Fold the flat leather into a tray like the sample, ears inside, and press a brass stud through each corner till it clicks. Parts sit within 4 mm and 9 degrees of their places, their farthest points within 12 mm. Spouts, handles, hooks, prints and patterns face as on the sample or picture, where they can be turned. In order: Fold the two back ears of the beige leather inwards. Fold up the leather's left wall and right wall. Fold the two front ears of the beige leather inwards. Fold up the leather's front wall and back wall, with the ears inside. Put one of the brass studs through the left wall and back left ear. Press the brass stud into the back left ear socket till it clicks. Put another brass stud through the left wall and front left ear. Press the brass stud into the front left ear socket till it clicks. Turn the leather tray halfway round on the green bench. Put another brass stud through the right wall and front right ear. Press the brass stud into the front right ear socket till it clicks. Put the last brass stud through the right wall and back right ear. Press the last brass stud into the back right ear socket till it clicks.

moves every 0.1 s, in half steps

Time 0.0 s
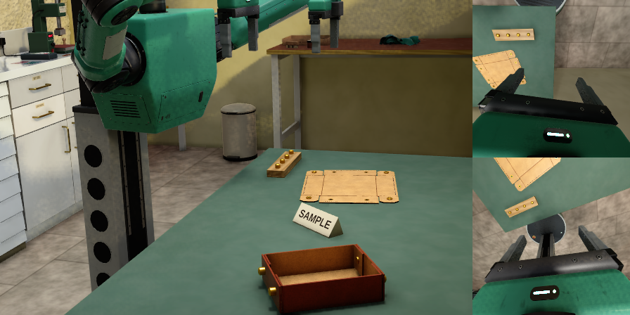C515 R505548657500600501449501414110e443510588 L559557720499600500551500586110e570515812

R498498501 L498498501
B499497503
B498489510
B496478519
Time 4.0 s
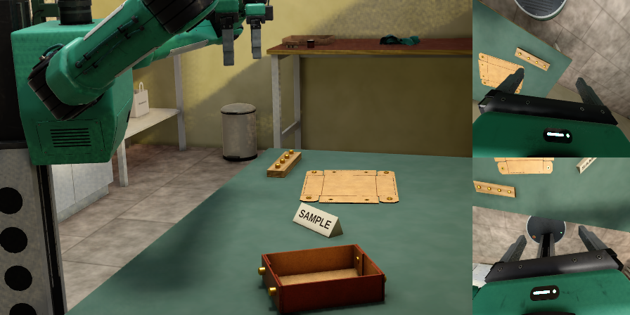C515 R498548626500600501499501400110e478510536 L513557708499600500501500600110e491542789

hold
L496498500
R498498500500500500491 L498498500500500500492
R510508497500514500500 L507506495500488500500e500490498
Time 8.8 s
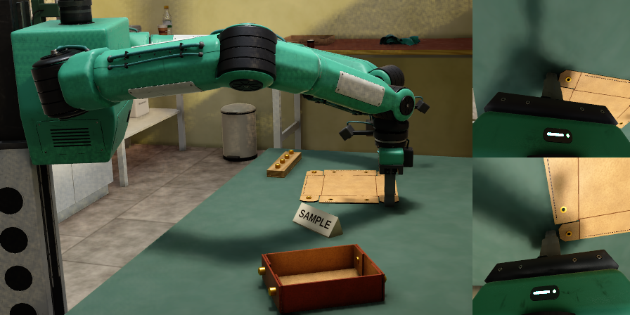C515 R579625605500600500518500598000e504538557 L588626671500600500482500402000e515557728

hold
R497502510 L497500494
R498500516 L497502488
R498500518 L495500489
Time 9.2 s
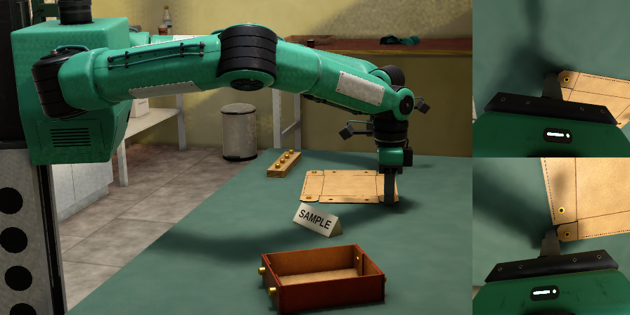C515 R579625606500600500518500598000e504538558 L588626670500600500482500402000e515557727

R500498514 L495500493
R499492508 L495494494
R499484506 L497486494
R499474508504500500500 L495474491496498500500
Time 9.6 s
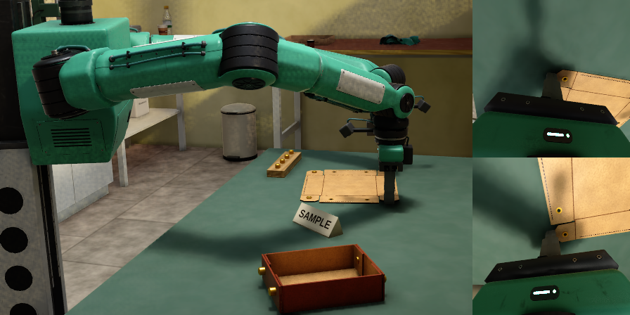C515 R579624607500600500518500598000e505538559 L588625669499600501483501402000e515557726

R498466514510500499500 L492468487490500501500
R501464524522500496500 L491468477478500503500
R502470532532500494500 L490472469466500506500
R503476542540500493500 L489478457460500507500
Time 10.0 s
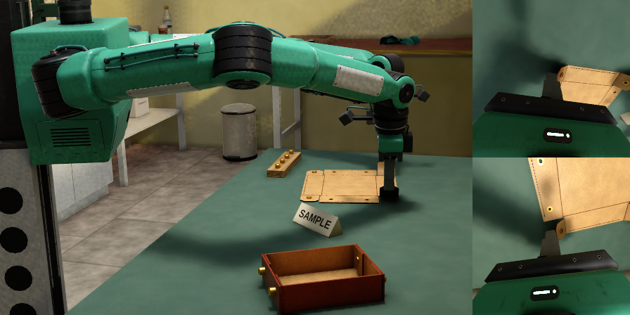C515 R580617611503599516518484597000e502537554 L588618665497599484484484403000e515556730

R506484550540498493500 L488486451459502507500
R506494552530498495500 L488496447470502505500
R506502552516500498500 L488506447482500504500
R506512550508500499500e520512532 L488514449
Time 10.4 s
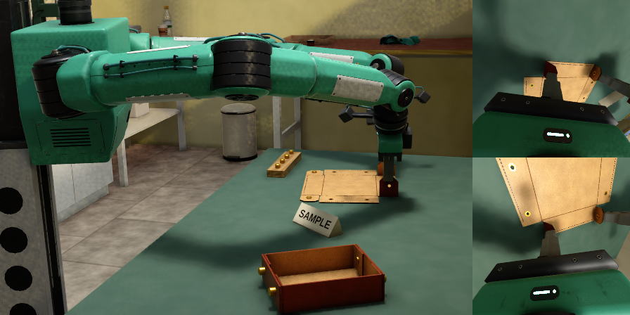C515 R582615620506594533517467593000e502542552 L586616656494594467484467407000e515559731

R505518544 L489518459
R504522534500500500500 L490520469
R501520522 L492520479
R499518512 L495518491
